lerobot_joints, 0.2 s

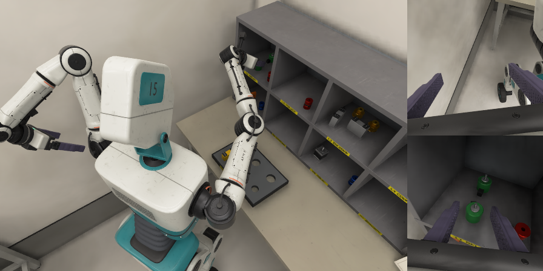R joints 97 -7 -64 41 30 -78 53, 768 -29 1126, 81 -14 -56, -17 -99 0, 60. L joints 159 14 26 125 31 101 15, -2 402 1101, 53 2 -85, 4 -100 0, 128. Torso joints 297. Camera -202 -383 1847, 51 36 -78, 53 -85 -5
{"right_j1.pos": 96.9, "right_j2.pos": -7.0, "right_j3.pos": -63.9, "right_j4.pos": 41.3, "right_j5.pos": 30.0, "right_j6.pos": -77.7, "right_j7.pos": 52.5, "right_grip.pos": 47, "left_j1.pos": 159.0, "left_j2.pos": 14.0, "left_j3.pos": 26.1, "left_j4.pos": 125.4, "left_j5.pos": 30.7, "left_j6.pos": 101.0, "left_j7.pos": 14.5, "left_grip.pos": 100, "t1.pos": 296.6}

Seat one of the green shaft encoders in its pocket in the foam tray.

{"right_j1.pos": 96.7, "right_j2.pos": -9.9, "right_j3.pos": -64.1, "right_j4.pos": 33.3, "right_j5.pos": 29.0, "right_j6.pos": -72.5, "right_j7.pos": 51.6, "right_grip.pos": 47, "left_j1.pos": 159.0, "left_j2.pos": 14.1, "left_j3.pos": 26.1, "left_j4.pos": 125.4, "left_j5.pos": 30.7, "left_j6.pos": 101.0, "left_j7.pos": 14.5, "left_grip.pos": 100, "t1.pos": 296.6}
